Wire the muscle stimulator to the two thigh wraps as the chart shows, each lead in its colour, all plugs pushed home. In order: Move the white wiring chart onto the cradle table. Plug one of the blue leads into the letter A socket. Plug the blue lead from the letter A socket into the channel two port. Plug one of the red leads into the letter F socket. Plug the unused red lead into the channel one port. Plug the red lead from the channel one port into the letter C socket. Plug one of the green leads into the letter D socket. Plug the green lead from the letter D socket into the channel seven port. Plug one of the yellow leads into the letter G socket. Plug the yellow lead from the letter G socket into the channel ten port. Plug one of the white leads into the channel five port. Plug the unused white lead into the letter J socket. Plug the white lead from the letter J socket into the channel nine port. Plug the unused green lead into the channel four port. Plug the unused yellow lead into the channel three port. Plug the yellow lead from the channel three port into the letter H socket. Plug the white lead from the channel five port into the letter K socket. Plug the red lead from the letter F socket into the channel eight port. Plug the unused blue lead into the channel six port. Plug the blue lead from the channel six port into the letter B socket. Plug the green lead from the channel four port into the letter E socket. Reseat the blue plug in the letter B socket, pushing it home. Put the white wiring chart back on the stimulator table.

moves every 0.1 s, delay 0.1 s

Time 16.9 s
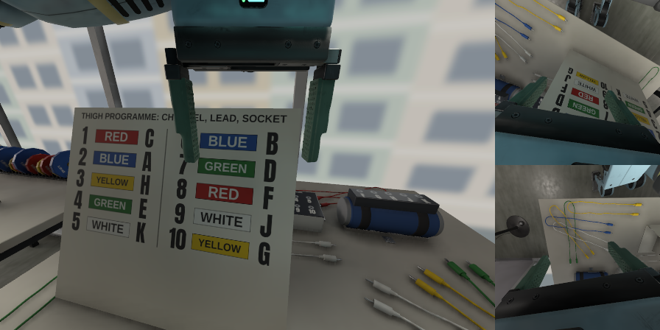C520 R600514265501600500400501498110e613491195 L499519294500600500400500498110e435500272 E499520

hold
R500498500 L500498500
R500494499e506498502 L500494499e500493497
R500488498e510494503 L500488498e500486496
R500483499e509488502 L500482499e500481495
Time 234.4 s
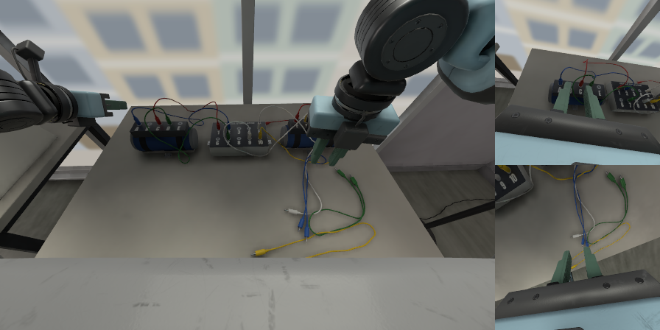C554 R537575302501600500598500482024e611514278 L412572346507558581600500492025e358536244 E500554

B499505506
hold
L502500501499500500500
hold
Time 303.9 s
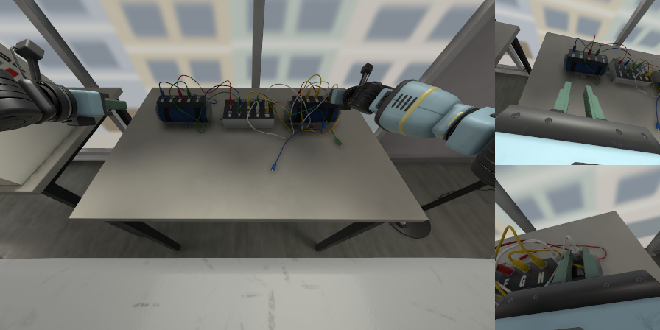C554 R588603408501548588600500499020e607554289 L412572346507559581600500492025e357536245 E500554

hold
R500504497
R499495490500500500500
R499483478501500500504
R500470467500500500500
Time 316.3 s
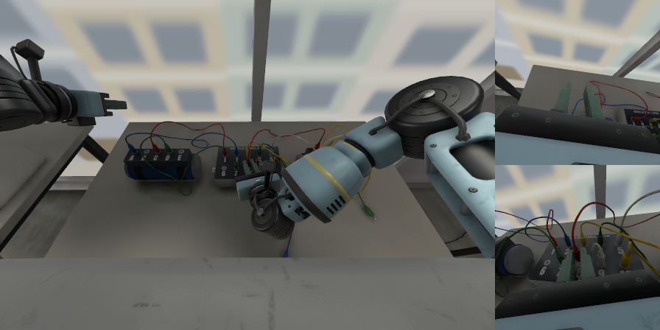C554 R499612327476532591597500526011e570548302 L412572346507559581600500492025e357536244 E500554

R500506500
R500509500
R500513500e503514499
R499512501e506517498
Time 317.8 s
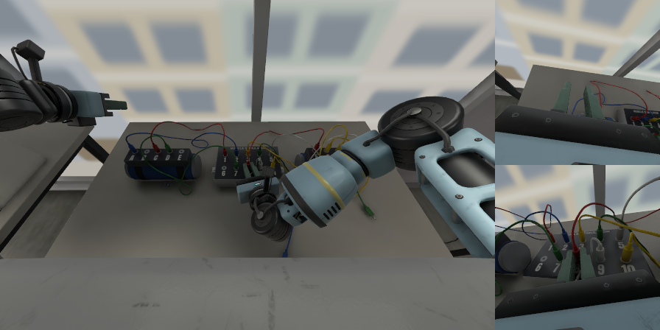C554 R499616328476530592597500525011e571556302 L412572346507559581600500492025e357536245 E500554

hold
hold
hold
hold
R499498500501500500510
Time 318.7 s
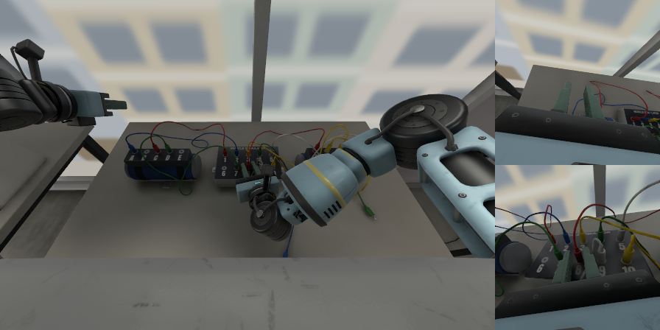C554 R499615327476532592597500525021e572555301 L412572346507559581600500492025e357536244 E500554

R505498487
R509496475498501500503
R514494463495503499500e501503499
R518496459488506498500e503502499
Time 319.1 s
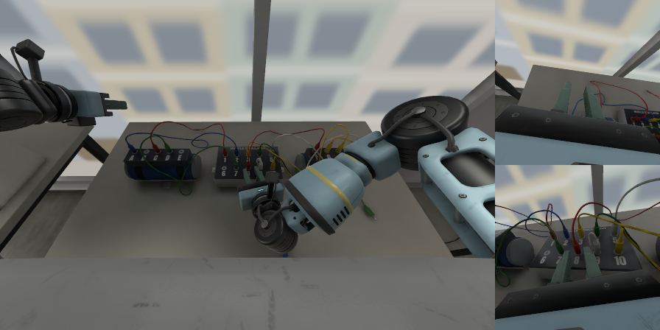C554 R501614319477534591597500524024e572555301 L412572346507559581600500492025e357536244 E500554

R519501462478510496500
R518504468472512495500
R516505471470513496500
R515506472469514498500
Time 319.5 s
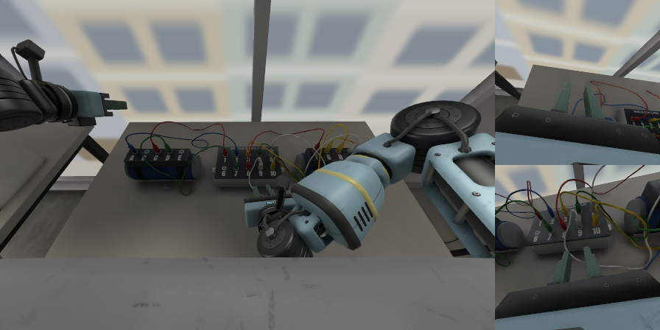C554 R509614304492563577600500510024e576557301 L412572346507559581600500492025e357536244 E500554

R515506472468514500500e516497497
R514505472469513502500e518489497
R513504472469513503500e523496494
R513503471469514504500
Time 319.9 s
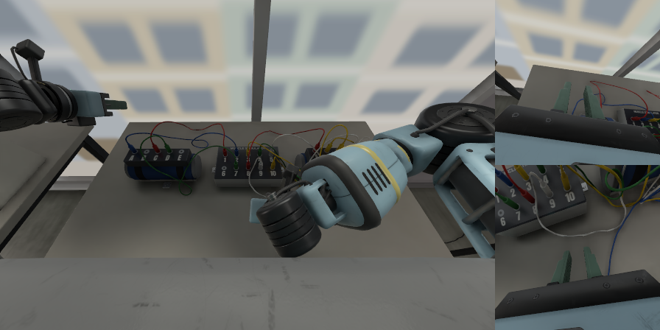C554 R515616291504592540599501489024e583556299 L412572346507559581600500492025e357536244 E500554

R513503469469514506500
R512502469472512507500
R511501471476510507500
R509500476481508506500e526516484
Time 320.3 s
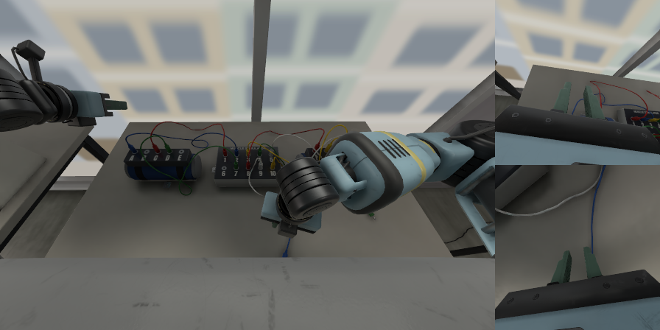C554 R521616278498600497595501470024e596560294 L412572346507559581600500492025e357536244 E500554

R506500484488506504500
R504500491494503502500
R502500496
hold
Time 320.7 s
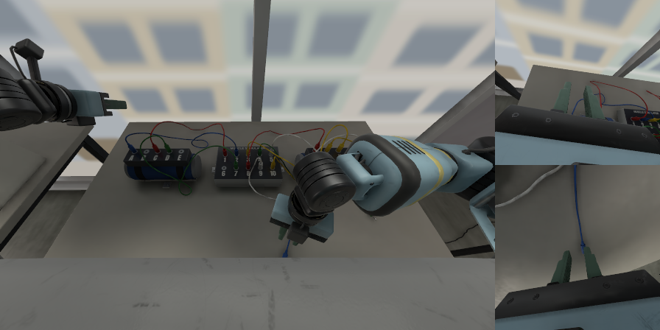C554 R523616272492598481593500463024e604565288 L412572346507559581600500492025e357536244 E500554

hold
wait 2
R500505497496500502500
R499510493491501503500
R499516489484502506500
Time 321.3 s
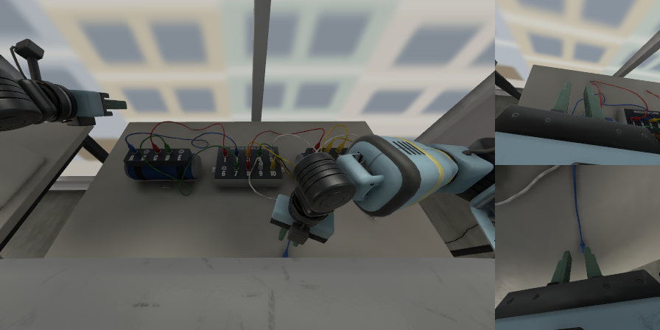C554 R523617271491597479593501463024e605566288 L412572346507559581600500492025e357536244 E500554

R498520486479502509500
R498521485478502510500
R498519486480502509500
R498518490487501505500
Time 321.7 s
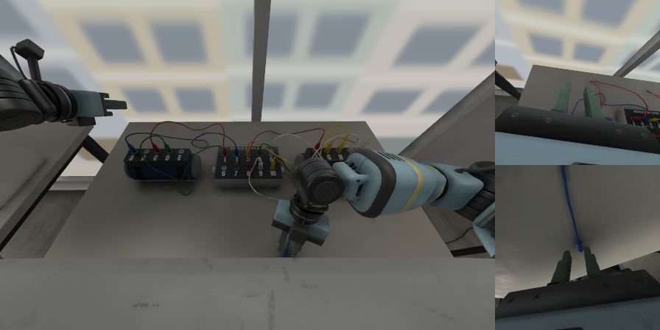C554 R523625265480586453592500460024e610575281 L412572346507559581600500492025e357536244 E500554

R497516493495500502500
R498512495
R499507497500500500500
R499508497
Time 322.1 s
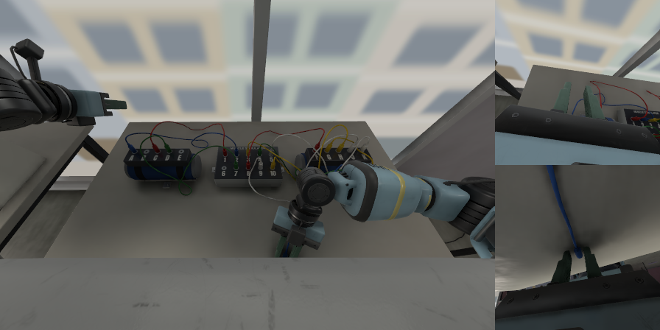C554 R522631262475579444591500459024e611580278 L412572346507559581600500492025e357536244 E500554

R499508497500500500476
hold
hold
hold
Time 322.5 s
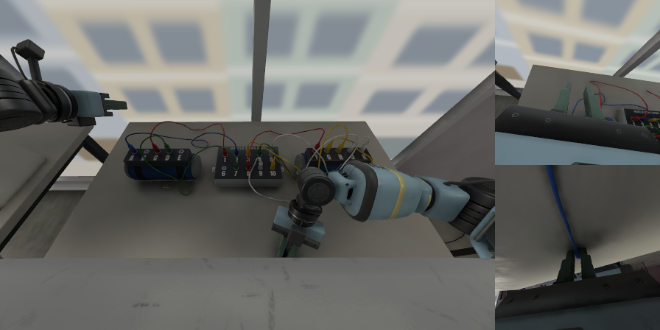C554 R522631262475578443591500459012e611580278 L412572346507559581600500492025e357536244 E500554

hold
hold
R500497500503500498500
R501486503507500497500
R503470507514500494500e499475512
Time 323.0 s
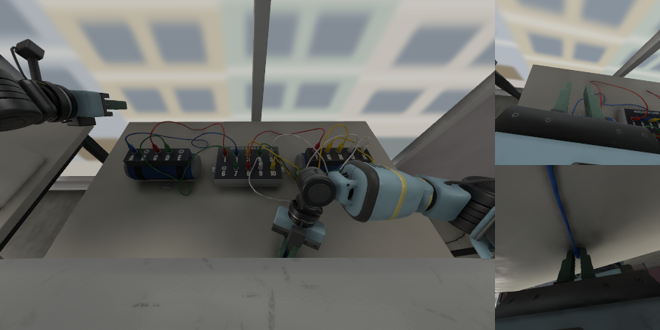C554 R522629262476580446591500459011e611579278 L412572346507559581600500492025e357536244 E500554

R504461510520500491500e494466519
R502456514522499490500e485462524
R497453518522498490500
R489457525522496491500
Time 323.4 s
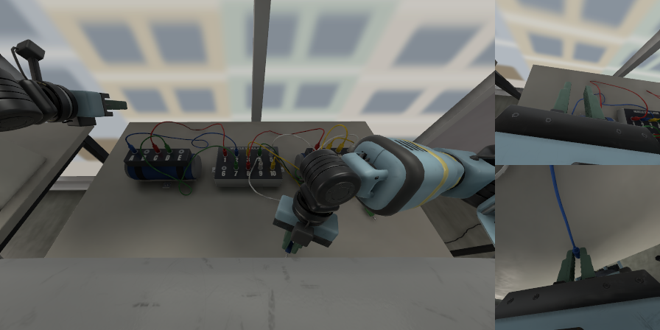C554 R523612268487595471592500460011e608567286 L412572346507559581600500492025e357536244 E500554

R480464532521494491500
R473472538522493492500
R470480542523492492500
R468486543524491493500e454469513
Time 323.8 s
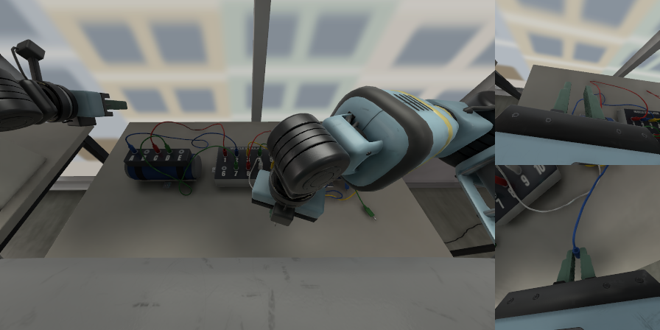C554 R513597282501600504595500469011e590551297 L412572346507559581600500492025e357536244 E500554

R466490544525490494500e455460507
R465493546526490495500e457466503
R464495547526490496500e460479501
R463499546525490497500
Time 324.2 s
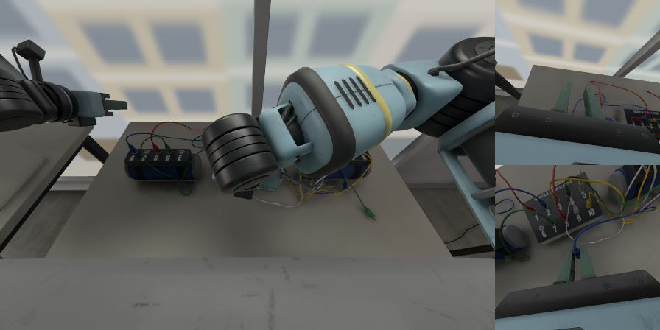C554 R498594302507591541599500483011e570536301 L412573346507559581600500492025e357536245 E500554

R463502546525490498500
R465511542524491498500
R469520537521492499500
R480530524514494500500
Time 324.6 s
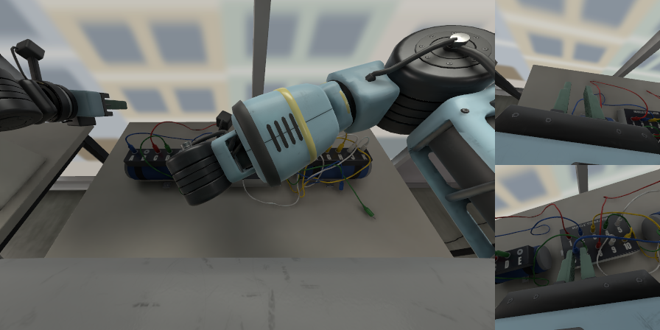C554 R483596321503570571600500496011e554534301 L412572346507559581600500492025e357536244 E500554

R491535511508496501500e490527501
R498530503e496524501
R500519501501499500500e497515500
R500509500
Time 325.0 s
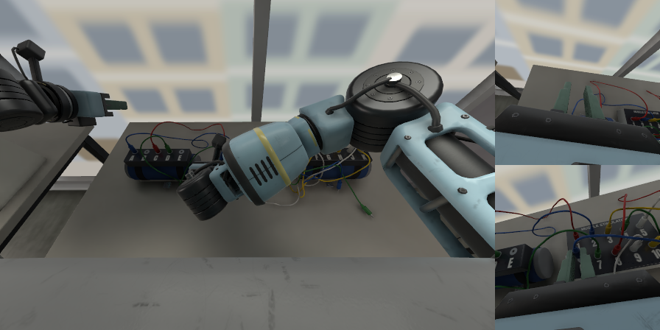C554 R479609326499562579600500501011e548543301 L412573346507559581600500492025e357536244 E500554

hold
R500501500
hold
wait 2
R500502500
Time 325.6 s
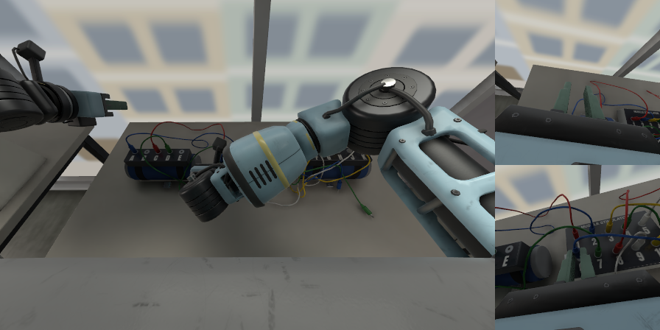C554 R479610326499562579600500501011e547545301 L412573346507559581600500492025e357536244 E500554

R500504501
R500505502501500500500
R501505502
R501505502
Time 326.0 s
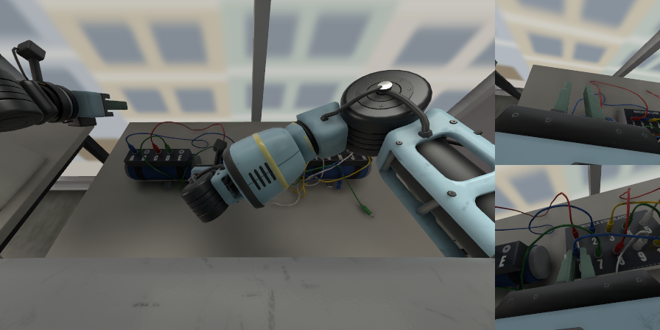C554 R479612326499561579600500501011e547546301 L412573346507559581600500492025e357536244 E500554

R500505502
R499505501
R499504500
R500504500
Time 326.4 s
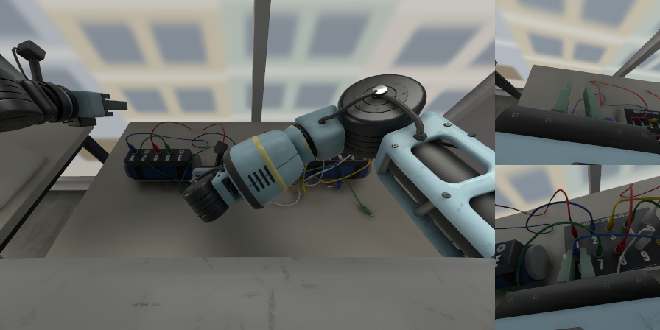C554 R479614327499561579600500501011e547547301 L412573347507559581600500492025e357536244 E500554

R500506500
R500509500
R500511500
R500512501
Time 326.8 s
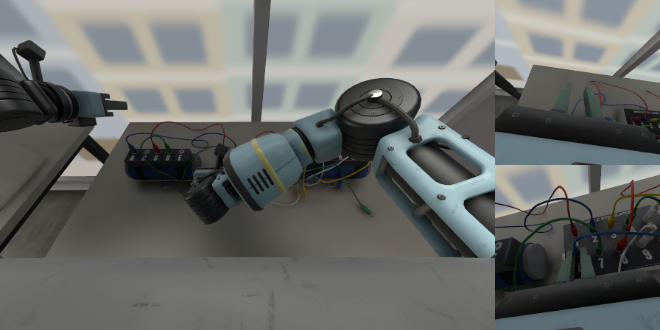C554 R479616327499560580600500501011e546549301 L412573347507559581600500492025e357536245 E500554

R500515501
hold
R500511500
hold
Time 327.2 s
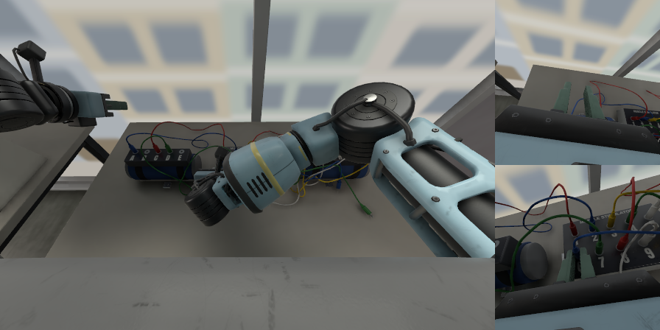C554 R479617327499559581600500500011e546550301 L412573347507559581600500492025e357536245 E500554

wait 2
R500505500
R500500500498500500500
R500499500
R500498500499500500500
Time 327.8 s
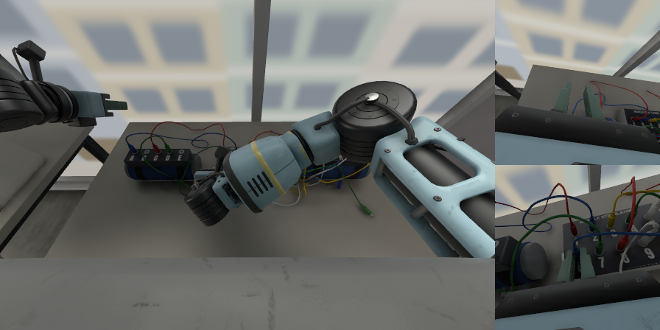C554 R479617326500560580600500500011e546549301 L412573346507559581600500492025e357536244 E500554

hold
hold
hold
R500498500500500500510
hold
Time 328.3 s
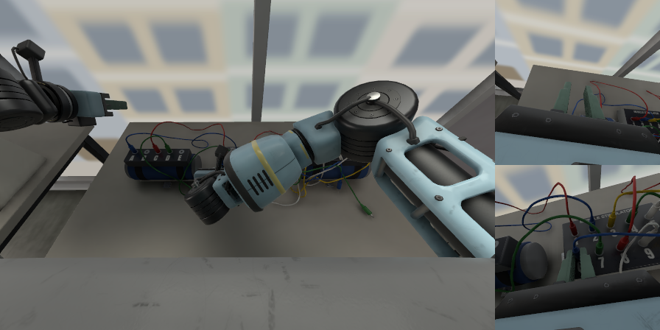C554 R479617327499561579600500501011e547549301 L412572346507559581600500492025e357536244 E500554

hold
hold
R500499495
R500494488
